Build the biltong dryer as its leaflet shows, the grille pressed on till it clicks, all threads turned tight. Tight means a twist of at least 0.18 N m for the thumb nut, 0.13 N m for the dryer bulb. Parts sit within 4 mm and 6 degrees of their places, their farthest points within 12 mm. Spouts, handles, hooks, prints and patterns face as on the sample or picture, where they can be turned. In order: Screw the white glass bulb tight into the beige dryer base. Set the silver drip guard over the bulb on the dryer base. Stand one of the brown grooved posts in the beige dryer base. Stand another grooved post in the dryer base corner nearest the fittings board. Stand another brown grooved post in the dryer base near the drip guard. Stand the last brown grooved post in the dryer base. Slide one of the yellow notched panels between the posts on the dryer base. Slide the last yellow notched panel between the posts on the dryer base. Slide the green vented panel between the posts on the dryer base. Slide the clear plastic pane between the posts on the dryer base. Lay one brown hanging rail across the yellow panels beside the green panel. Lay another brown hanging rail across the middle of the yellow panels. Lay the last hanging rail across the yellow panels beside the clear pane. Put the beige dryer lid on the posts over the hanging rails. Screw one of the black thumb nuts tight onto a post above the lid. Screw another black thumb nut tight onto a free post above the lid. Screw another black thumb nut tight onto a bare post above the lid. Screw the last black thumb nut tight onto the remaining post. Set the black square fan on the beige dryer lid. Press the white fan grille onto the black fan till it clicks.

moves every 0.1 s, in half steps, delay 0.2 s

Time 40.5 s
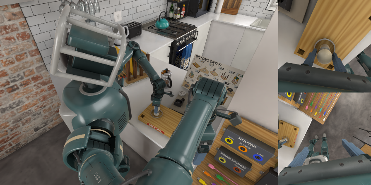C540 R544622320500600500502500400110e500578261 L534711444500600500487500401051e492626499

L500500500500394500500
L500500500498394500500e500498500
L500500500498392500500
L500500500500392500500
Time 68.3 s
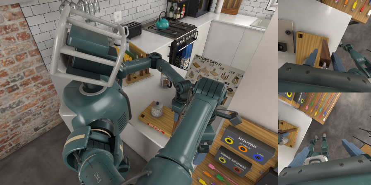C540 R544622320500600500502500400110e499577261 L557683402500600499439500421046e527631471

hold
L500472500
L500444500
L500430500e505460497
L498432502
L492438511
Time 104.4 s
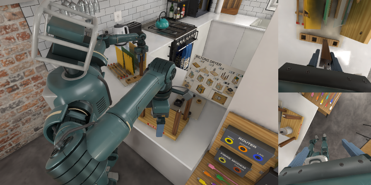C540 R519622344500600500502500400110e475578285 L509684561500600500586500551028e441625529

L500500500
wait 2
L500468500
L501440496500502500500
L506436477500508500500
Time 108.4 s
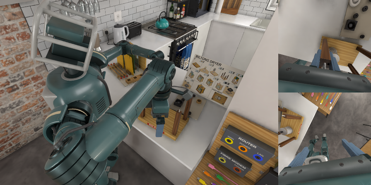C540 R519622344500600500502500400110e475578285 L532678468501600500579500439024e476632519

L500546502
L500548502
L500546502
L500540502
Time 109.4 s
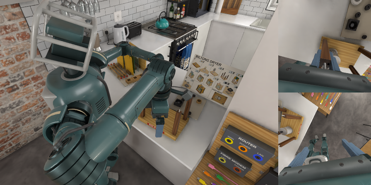C540 R519622343500600500502500400110e475578285 L532683468501600500579500439024e476634519

hold
L498498500
hold
hold
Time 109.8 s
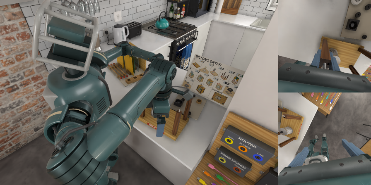C540 R520622344500600500502500400110e475578285 L532683468501600500579499439024e476634519

L500498498
hold
hold
hold
L500498498500500502522
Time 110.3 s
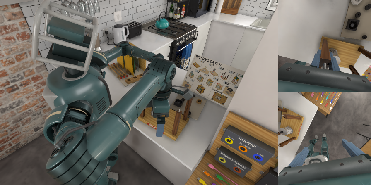C540 R520622344500600500502500400110e475578285 L532683468501600500579500439024e476634519

hold
hold
hold
L500502502
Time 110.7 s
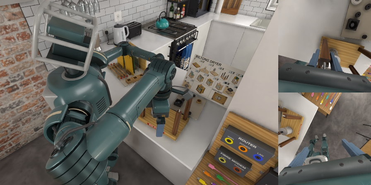C540 R519622344500600500502500400110e475578285 L532683468500600500579500439042e476634518

hold
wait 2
L500500500500500500460
L500500500500500500460
L500500500500500500460
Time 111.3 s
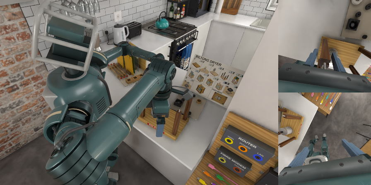C540 R519622344500600500502500400110e475578285 L532683468500600500579500439046e476634518

L500500500500500500466
hold
hold
L500504500
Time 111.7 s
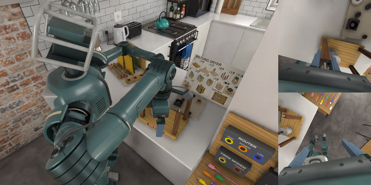C540 R519622344500600500502500400110e475578285 L532683468500600500579500439024e476634518

L500510500
L500518500
L500524500
L500532500
L500538500
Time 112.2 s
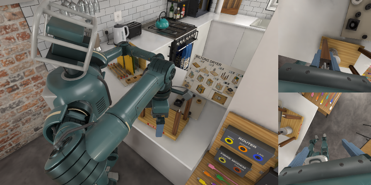C540 R519622343500600500502500400110e475578285 L532683468500600500579500439024e476634518

L500540502
L500538502
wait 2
L500528502
L500518502
L500508502
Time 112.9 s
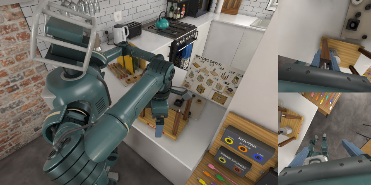C540 R519622343500600500502500400110e475578285 L532683468500600500579500439024e476635518

L500500500
L500498500
hold
hold
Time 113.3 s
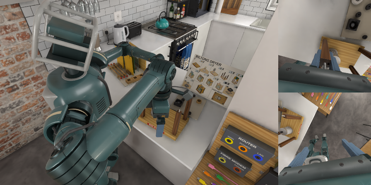C540 R519622344500600500502500400110e475578285 L532683468500600500579500439024e476635518

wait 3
L500496500
hold
hold
L500496500500500500522
hold
hold
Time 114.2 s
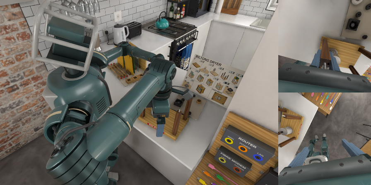C540 R520622344500600500502500400110e475578285 L532683468500600500579500439025e476634518

hold
hold
hold
hold
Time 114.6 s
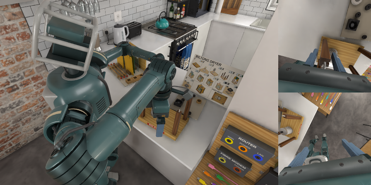C540 R519622344500600500502500400110e475578285 L532683468500600500579500439046e476634518

hold
hold
hold
L500502500
L500504500
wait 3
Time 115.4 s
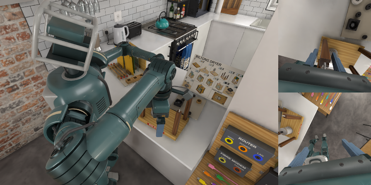C540 R519622344500600500502500400110e475578285 L532683468500600500579500439046e476634518

L500468500
L500438500
L500422500
L498426502500500500480
L491436517500496500500
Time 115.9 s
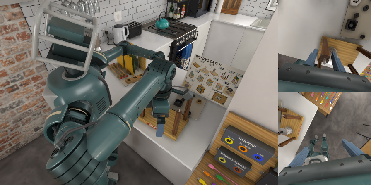C540 R520622344500600500502500400110e475578285 L532677468500600500579500439046e477633518

L483450538500488500500
L470472568500478498500
L457492592498470498500
L448506607498466498500
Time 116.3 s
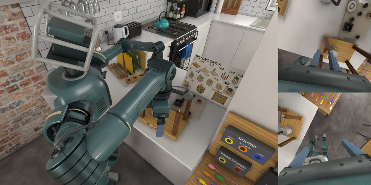C540 R520622344500600500502500400110e475578285 L530663473500600500583500444026e472628521

L448510607500466498500
L451512605500466500500
L453512605500466498500
L453512605500466498500
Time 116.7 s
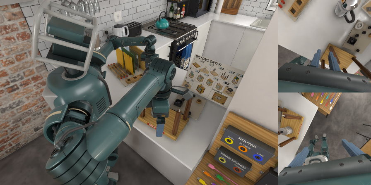C540 R519622344500600500502500400110e475578285 L519664495502600500594498465026e450626528

L450512607500466498500
L450512607500468498500
L451512605502468498500e432492496
L451514605502466498500e443494492
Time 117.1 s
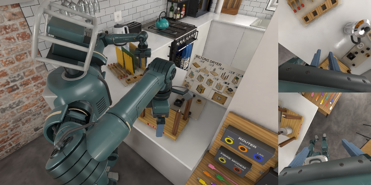C540 R519622344500600500502500400110e475578285 L509666518504600500599496489026e431622528

L453512605500466498500
L451512605500466498500
L451512605500466498500
L451512605502466498500
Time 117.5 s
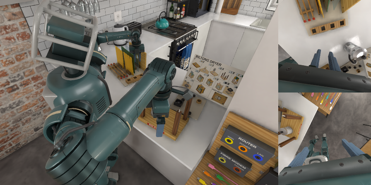C540 R519622344500600500502500400110e475577285 L500669537505600501599495510026e423621527

L453512605502466498500
L451512605502466498500e496504499
L453512605501468496500
L457512594501472496500
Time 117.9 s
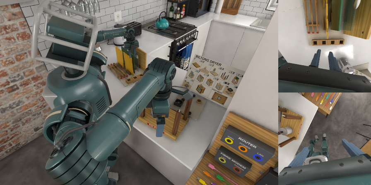C540 R519622344500600500502500400110e475578285 L488671562505600503593494537026e418620526

L463510579502476498500
L480504545502484500500
L495500515
hold
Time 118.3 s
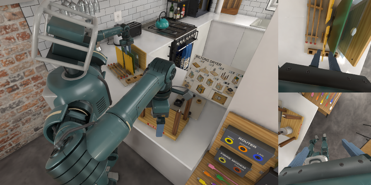C540 R519622344500600500502500400110e475578285 L480673579507600505584492553026e420620526

hold
L500500500
hold
L500514500
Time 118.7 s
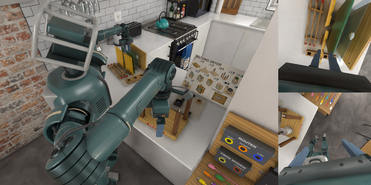C540 R519622344500600500502500400110e475578285 L479673581506600505583492556026e421621526

L500538500
L500556500500502498500
L500562500
L500560500
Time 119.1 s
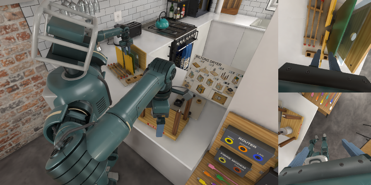C540 R519622344500600500502500400110e475578285 L479680581507600505583492555026e421621526

L500556500
L500542500
L500522500
hold
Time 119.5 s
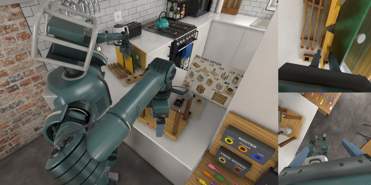C540 R519622344500600500502500400110e475578285 L479691581507600505583491555026e422621527

hold
L500498500500500500474
hold
hold
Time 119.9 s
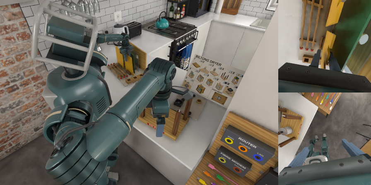C540 R519622344500600500502500400110e475578285 L479692581507600505583491555021e422621527

hold
hold
hold
hold
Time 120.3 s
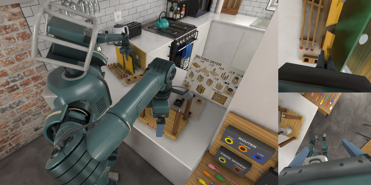C540 R519622344500600500502500400110e475578285 L479692581507600505583491555004e422621527

hold
L500470498e496504501
L503440494e488502498
L512422478500504500500
L525424454500510502500
L537434431500516502500
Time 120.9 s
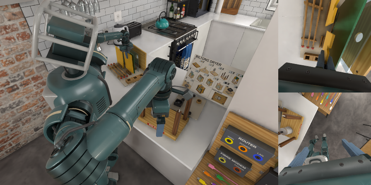C540 R519622344500600500502500400110e475577285 L480682579507600505584491554004e420621526

L545442419500518502500
L546448413498518502500
L549448411498518500500
L549448411498520500500e517508505
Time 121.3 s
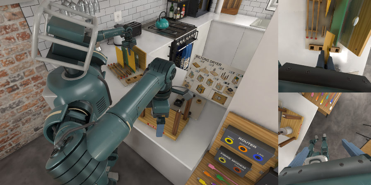C540 R519622344500600500502500400110e475578285 L489669563506600504590493544004e419620526

L549448411500520502500e529512507
L549450411500520502500
L549450411498518502500
L548448413498518502500
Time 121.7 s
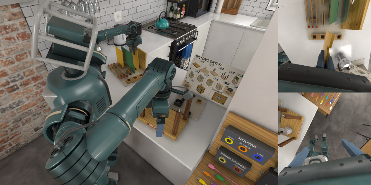C540 R519622344500600500502500400110e475578285 L499658545506600504595493531004e424621527

L548448413500520502500
L549450411500520500500
L548452415498518500500
L536462435498514502500
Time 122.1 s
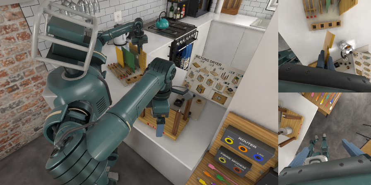C540 R519622344500600500502500400110e475578285 L509648526506600502598494517004e437623529

Re500500500 L524474456498510502500e543494498
L518482469500508500500e523486494
L516482470500506498500e521482496
L516482468500506500500e521482496
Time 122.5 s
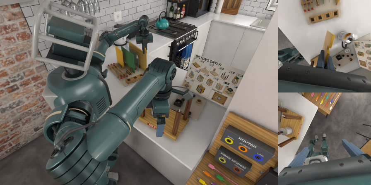C540 R520622344500600500502500400110e475577285 L515641515505600501599495509004e447622528

Re500500498 L522478459498508502500e530476493
L533464439500514502500e549464487
L545454421500518500500e565454479
L549450411500520500500e572452472
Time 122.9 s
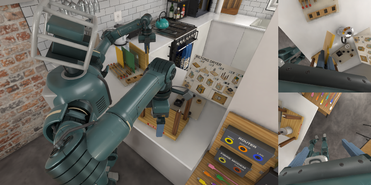C540 R519622344500600500502500400110e475578284 L520636506504600500600496502004e454617527

L549460409500520502500e569452468
L552476406500520502500e566446461
L554490402500520500500e558446458
L554498402500522500500e561456452
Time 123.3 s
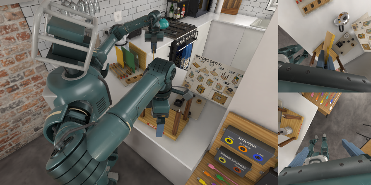C540 R519622344500600500502500400110e475578285 L529628490503600500599497490004e466609522

L552502402500522500500e566468447
L554502402500522502500e570476441
L554502402500522500500e569478435
L554500402500522500500
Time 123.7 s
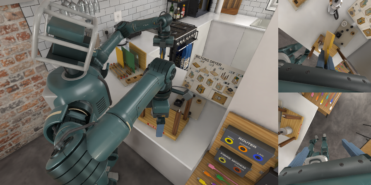C540 R519622344500600500502500400110e475578285 L542628466502600500596498472004e483598509

L553502400500522500500
L552500402500522500500
L554502402500522500500
L554500402500520500500
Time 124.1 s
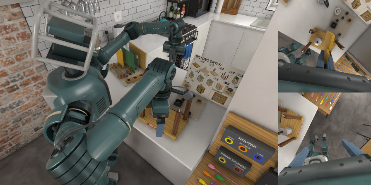C540 R519622344500600500502500400110e475578285 L553629445501600500590499457004e497595492

L554502402500520502500
L552502404500522500500
L546510417500518500500
L533526443500512500500
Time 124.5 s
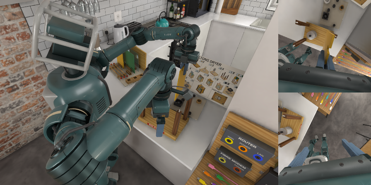C540 R520622344500600500502500400110e475578285 L564629425500600500583500444004e507595470

L517536471500506500500
L508522491500504498500
hold
hold
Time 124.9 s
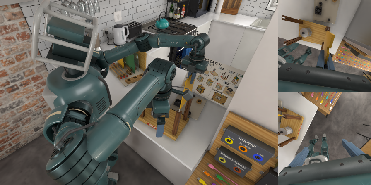C540 R520622344500600500502500400110e475578285 L569635417500600500579500439004e510597461

hold
L500500500
hold
L500508500
L498518502
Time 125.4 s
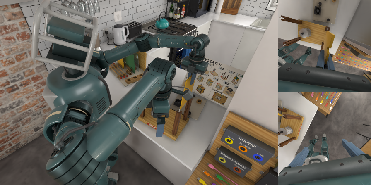C540 R520622344500600500502500400110e475578285 L569634417500600500579500438004e510597461

L500522502
L500518502
L500510500
L500504500
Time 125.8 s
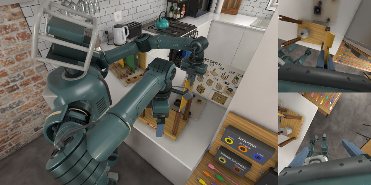C540 R520622344500600500502500400110e475578285 L569638417500600500579500438004e511599463

hold
hold
L500530500
L500560500e505520515
L500576500
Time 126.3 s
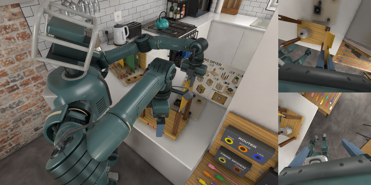C540 R519622344500600500502500400110e475578285 L569639417500600500579500438004e511600463

L500572500
L500574500
L500572500
L500572500
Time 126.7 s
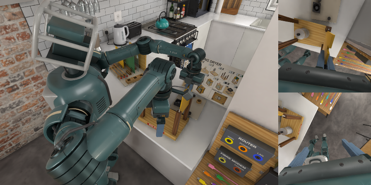C540 R519622344500600500502500400110e475578285 L569654417500600500579500438004e512607467

L500572500
L500574500
L500572500
L498566500
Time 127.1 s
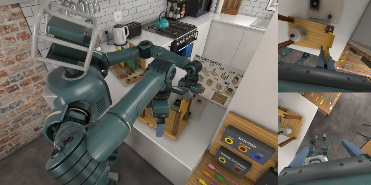C540 R519622344500600500502500400110e475578285 L569670417500600500579500438004e514614468

L500558500
L500546500
L500532500
L500516500
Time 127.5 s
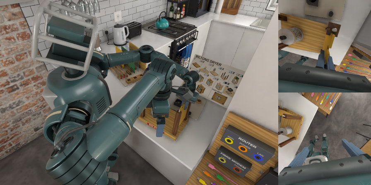C540 R519622344500600500502500400110e475578285 L569683417500600500579500438004e514620468

L500506500
hold
hold
L500504500500500500522
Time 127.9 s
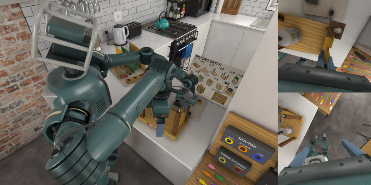C540 R519622344500600500502500400110e475578285 L569686417500600500579500438004e514621468

hold
hold
hold
hold
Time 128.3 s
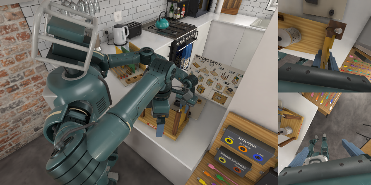C540 R519622344500600500502500400110e475578285 L569687417500600500579500438026e514622468

hold
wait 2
L500470500
L500440500
L500426500
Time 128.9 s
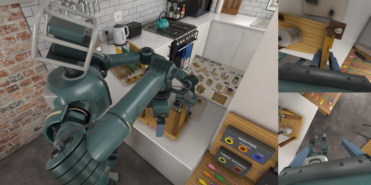C540 R519622344500600500502500400110e475578285 L568687417500600500579500438026e514621468

L498428500
L500428498
L500434500
L500458500
